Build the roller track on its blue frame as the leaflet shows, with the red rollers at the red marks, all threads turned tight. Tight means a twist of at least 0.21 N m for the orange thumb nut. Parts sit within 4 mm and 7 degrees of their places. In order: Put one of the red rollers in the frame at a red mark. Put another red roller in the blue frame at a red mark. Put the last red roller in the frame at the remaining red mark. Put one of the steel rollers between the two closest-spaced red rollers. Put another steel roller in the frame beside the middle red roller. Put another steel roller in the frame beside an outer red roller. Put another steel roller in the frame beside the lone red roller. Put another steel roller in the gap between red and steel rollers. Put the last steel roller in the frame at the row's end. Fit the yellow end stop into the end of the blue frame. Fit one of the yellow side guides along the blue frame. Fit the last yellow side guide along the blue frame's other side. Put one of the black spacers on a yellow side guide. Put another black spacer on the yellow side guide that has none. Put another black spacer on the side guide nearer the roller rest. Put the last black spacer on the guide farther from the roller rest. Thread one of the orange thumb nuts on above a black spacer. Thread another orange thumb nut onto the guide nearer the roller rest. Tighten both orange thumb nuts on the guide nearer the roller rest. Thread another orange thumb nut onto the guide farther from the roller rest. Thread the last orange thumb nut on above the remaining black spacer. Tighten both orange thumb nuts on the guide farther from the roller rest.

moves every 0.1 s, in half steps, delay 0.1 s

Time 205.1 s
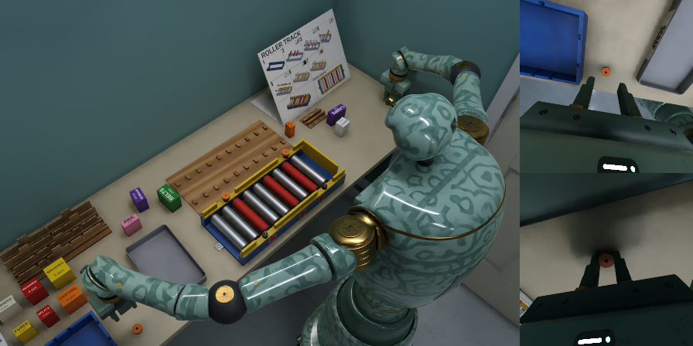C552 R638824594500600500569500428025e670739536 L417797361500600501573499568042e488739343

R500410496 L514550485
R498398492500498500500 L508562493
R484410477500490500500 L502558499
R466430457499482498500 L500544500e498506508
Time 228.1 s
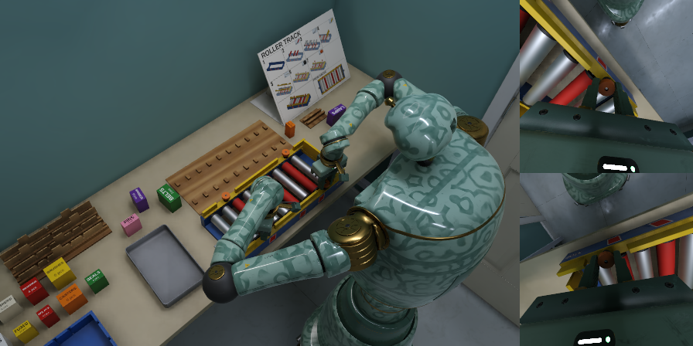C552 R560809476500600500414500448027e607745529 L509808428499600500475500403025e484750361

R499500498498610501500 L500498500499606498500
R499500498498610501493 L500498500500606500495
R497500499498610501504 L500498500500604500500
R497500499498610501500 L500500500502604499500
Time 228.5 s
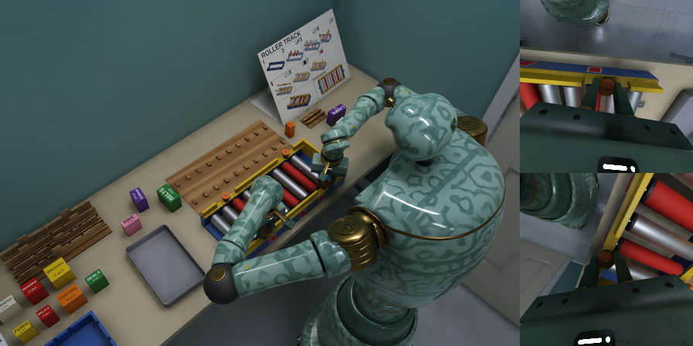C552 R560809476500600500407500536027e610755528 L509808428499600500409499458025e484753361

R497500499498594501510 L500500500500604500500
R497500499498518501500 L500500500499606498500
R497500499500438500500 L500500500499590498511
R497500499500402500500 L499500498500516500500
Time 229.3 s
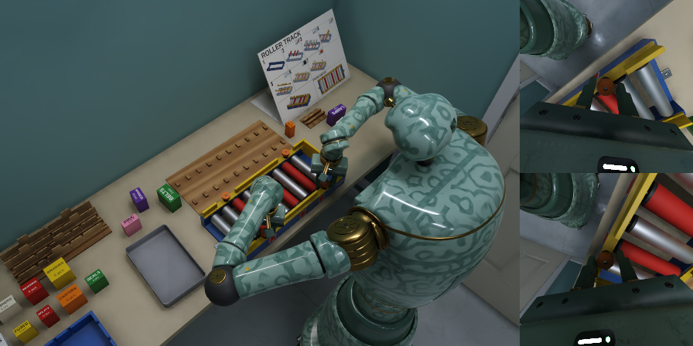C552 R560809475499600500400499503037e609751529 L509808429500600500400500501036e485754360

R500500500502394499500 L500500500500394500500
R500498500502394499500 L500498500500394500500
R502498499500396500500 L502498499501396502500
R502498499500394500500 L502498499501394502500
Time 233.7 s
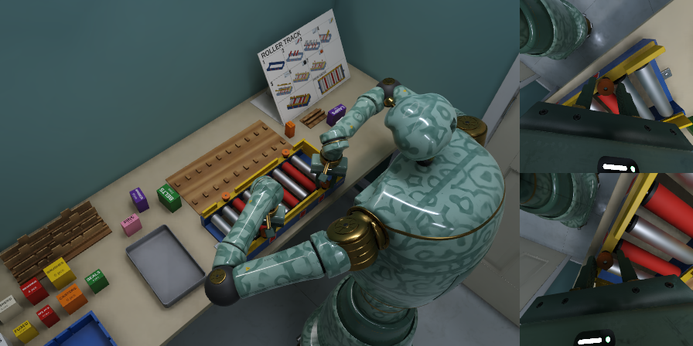C552 R560809475500600500400500492037e608749529 L509809428500600500400500491037e484753361

R500498500501394502500 L500498500501394502500
R500498500501394502500 L500500500500394500500
R502500499502394499500 L501500497500394500500
R502500499502394499500 L502498499500394500500
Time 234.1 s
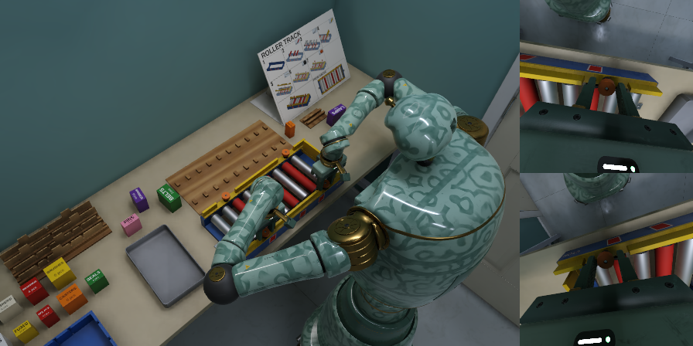C552 R559809475499600500429499429037e607743529 L509809429499600500430500428037e484752361

R500498500500394500500 L502498499500394500500
R500498500500394500500 L500498500501396502500
R500498500501394502500 L500500500501394502500
R500498500501394502500 L500500500500394500500
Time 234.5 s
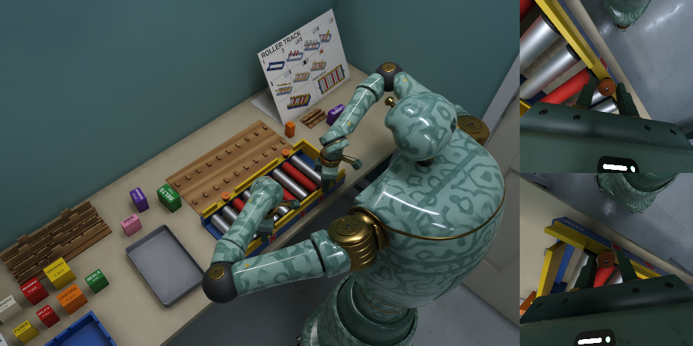C552 R559809475499600500513500401037e604733529 L509808428499600500514500401037e483750361

R502500499500394500500 L502500499500394500500
R502500499502396499500 L502498499500394500500
R500498500502394499500 L500498500500394500500
R500498500500394500500 L500498500500394500500
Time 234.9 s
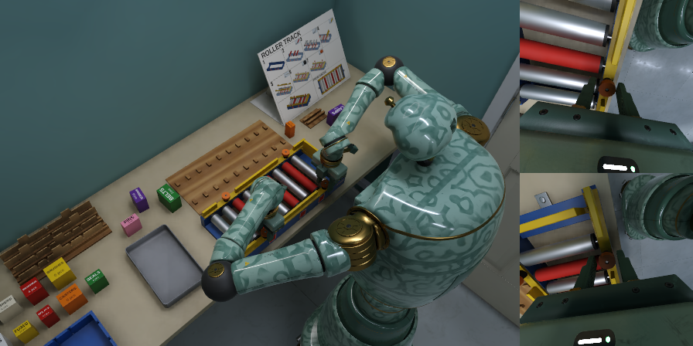C552 R560809475499600500574501433037e603728528 L509808428500600500575501434037e483748361

R500498500500394500500 L500498500501394502500
R503500501502394499500 L502500499500394500500
R502498499502408499485 L502500499500394500500
R500498500500484500500 L502500499500396500500
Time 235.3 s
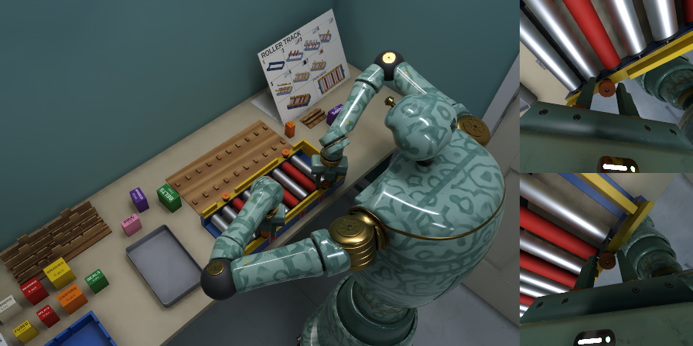C552 R560809476499600500599501517037e601721525 L509808428500600500598500519037e483746361

R500500500498564501500 L502498499500410500485
R497500499498600501500 L500498500500484500500
R497500499498608501500 L500500500500564500500
R497500499498610501494 L500500500500600500500
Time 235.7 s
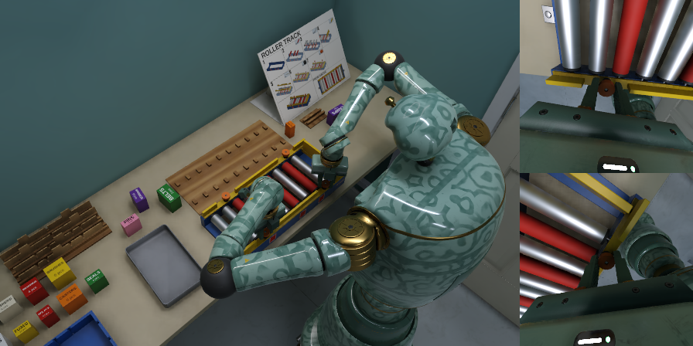C552 R560809475500600500596500473027e602725527 L509808428500600500586500550027e483746361

R497500499498602501500 L500500500500598500500
R497500499501564502500 L500500500500562500494
hold
hold
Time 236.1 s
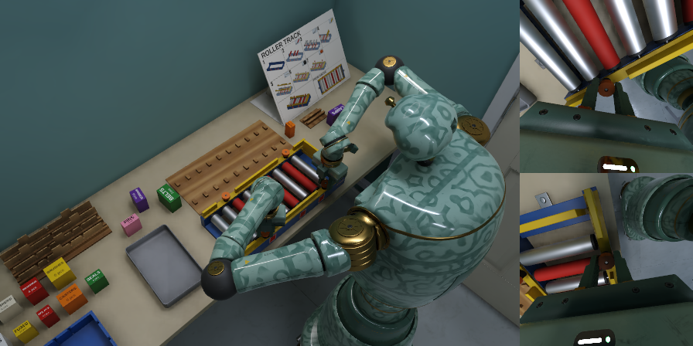C552 R560809475500600500566500425027e603729528 L509808428499600500600501497026e483747361

hold
R497500499498546501500 L498500501500544500500
R497500499498590501500 L498500501500588500500
R496500500498604501500 L498500501499602498500
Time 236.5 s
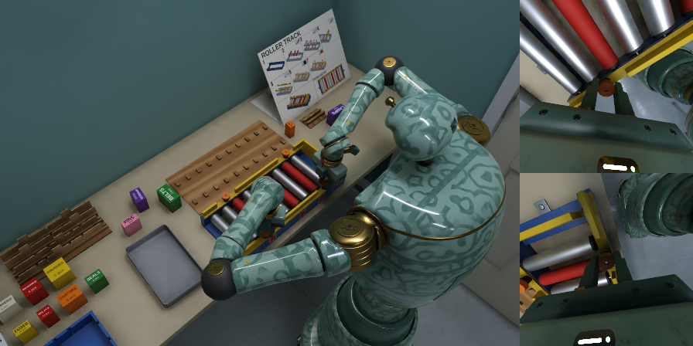C552 R560809475500600500554500416027e604730528 L509808428499600500598501482026e483747361

R496500500498608501500 L498500501499604498500
R496500500500608500500 L498500501500606500500
R496500500500608500500 L498500501500606500500
R497500502499608503500 L498500501500604500500
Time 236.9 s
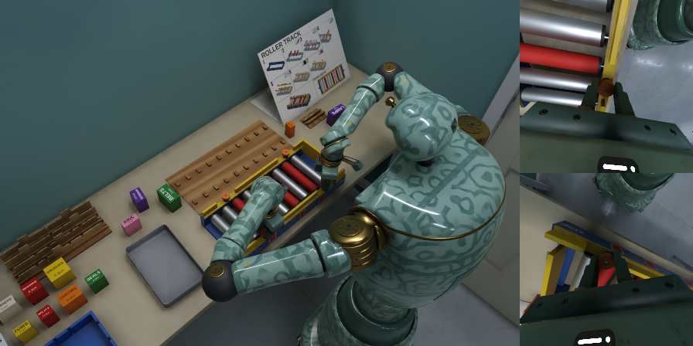C552 R560809475500600500478500402027e605737529 L509808428500600500557500418026e483749361

R497500502499608503500 L498500501500604500500
R497500502498608501500 L498500501500604500500
R497500502498608501500 L498500501500604500500
R497500502498608501500 L498500501500604500500
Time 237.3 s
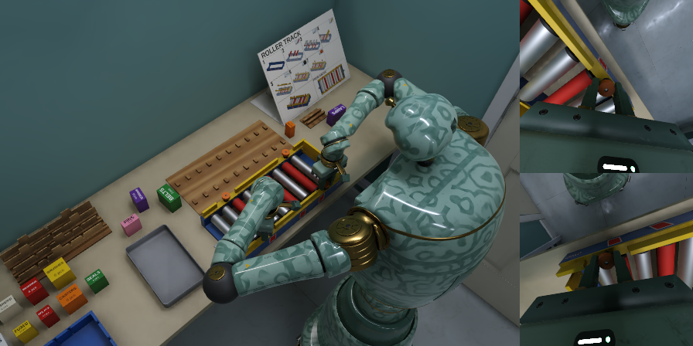C552 R560809475500600500414500448027e607745529 L509808428499600500481500402026e484751361

R498500501498608501500 L498500501500604500500
R498500501498608501500 L498500501500604500500
R498500501498608501500 L498500501500604500500
R498500501500606500500 L498500501500604500500
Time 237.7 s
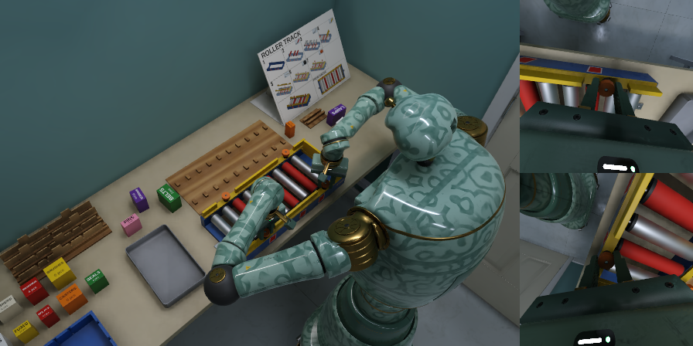C552 R560809475499600500404500527026e609753528 L509809428499600500416500445026e484753360

R497500499500592500511 L499500503500604500500
R497500499498518501500 L499500503499604498500
R498502501500436500500 L499500503500590500510
R501500502500400500500 L499500503500516500500
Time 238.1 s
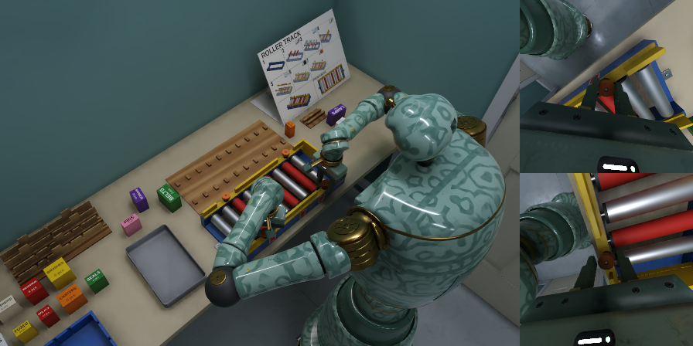C552 R560809475499600500424500565037e610756528 L509809428500600500404500529026e485755360

R502498499500394500500 L498500501500434500500
R500500500501394502500 L500500500500400500500
R500500500503396501500 L502500499501394502500
R502498499502394499500 L502498499501394502500
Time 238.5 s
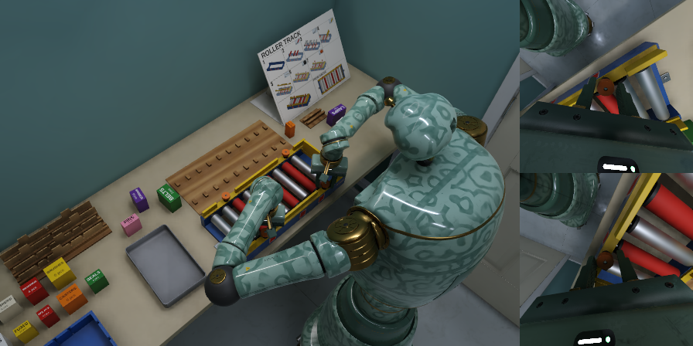C552 R559810476499600500400499500037e609750529 L509809429500600500400500494036e485754360

R502498499500394500500 L502498499500394500500
R500498500500396500500 L500500500500394500500
R500498500500394500500 L500500500500394500500
R500498500500394500500 L502498499501394502500
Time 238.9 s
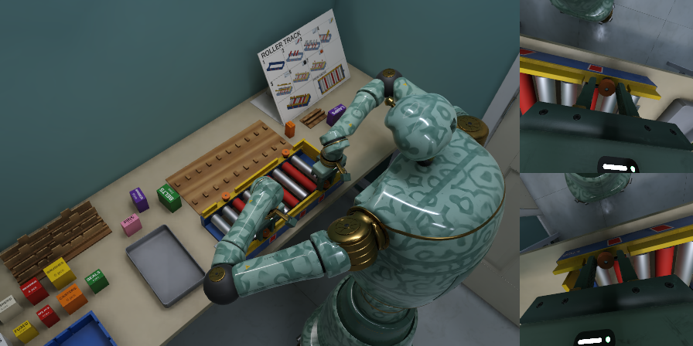C552 R560810475499600500431499428037e607742529 L509809429500600500435500424036e484752361

R502500499501394502500 L501498497501394502500
R502500499503394501500 L500498500500394500500
R502498499502394499500 L500500500500392500500
R500498500500394500500 L500500500500394500500
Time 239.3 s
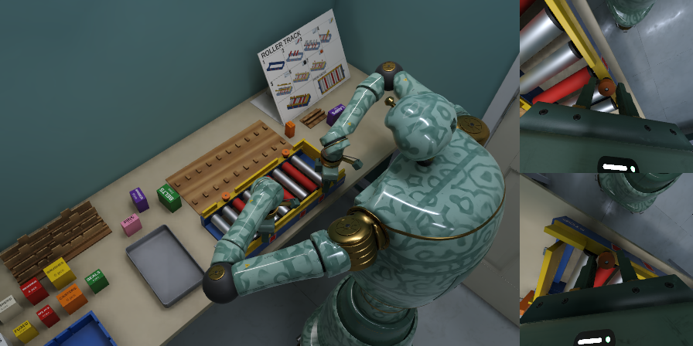C552 R560810475499600500506500400037e605734529 L509809428499600500511500401036e484750361

R500500500500396500500 L502500499500394500500
R500498500500396500500 L502498499500394500500
R500498500500394500500 L502498499500394500500
R502500499502394499500 L500500500500394500500
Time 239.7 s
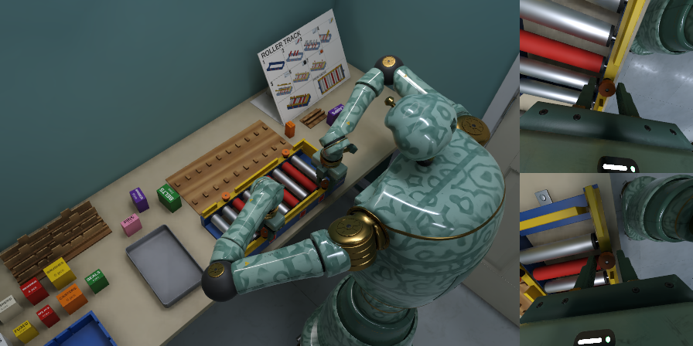C552 R559809475499600499582500443037e602726527 L509809428500600500586500449036e483748361

R502500499502394499500 L500500500500394500500
R500498500500394500500 L502498499500394500500
R500498500500410500485 L502498499501394502500
R502498499500486500500 L500500500501396502500
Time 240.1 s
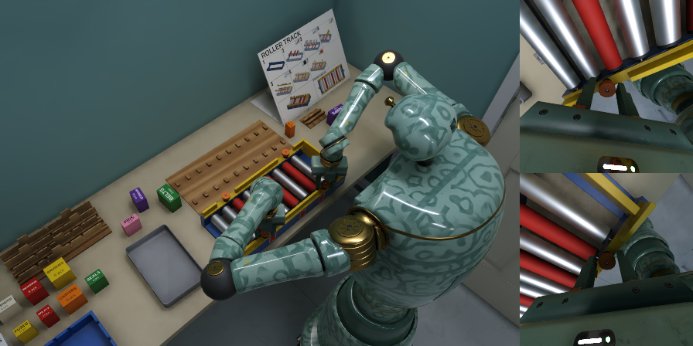C552 R559809475499600500598501519037e601720525 L509809428500600500596500527036e483746361

R500500500500564500500 L500500500500408500485
R497500499498600501500 L500498500500482500500
R497500499498606501500 L500498500500564500500
R497500499498608501493 L500498500499600498500
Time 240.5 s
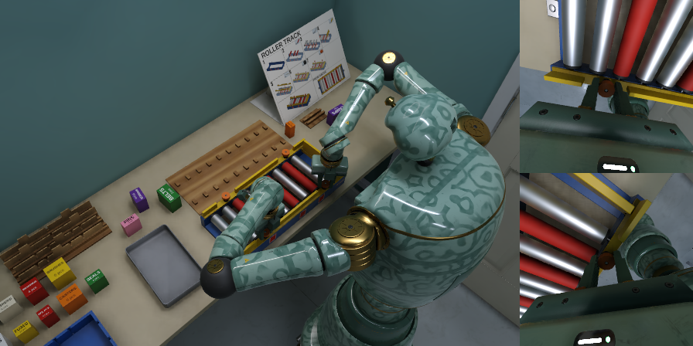C552 R560809475500600500599500485027e602723526 L509809428499600500577500564026e483746362

R497500499499610503504 L500498500499608498500
R497500499500608500500 L500500500500608500495
R497500499498608501500 L499500498500606500500
R497500499499608503500 L499500498500608500500
